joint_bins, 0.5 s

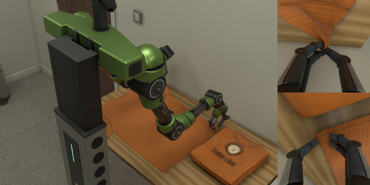R joints -1 20 78 -10 -63 -165, 650 -233 804, -6 0 -100, -97 23 6, 28, tips 0 -23 145, 12 22 147, -12 22 147. L joints -1 35 68 -40 -91 -89, 716 284 887, 21 0 -98, -1 100 0, 0, tips 0 3 146, 12 -7 147, -12 1 146. Torso joints 615. Base. Camera -701 -1036 2109, 55 60 -58, 74 -67 0

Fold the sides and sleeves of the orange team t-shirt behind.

128 128 124 128 132 129 56 128 128 128 128 128 128 128 128 128 128 128 127 128 128 128 0 128 128 128 128 128 128 128 128 128 128 128 128 128
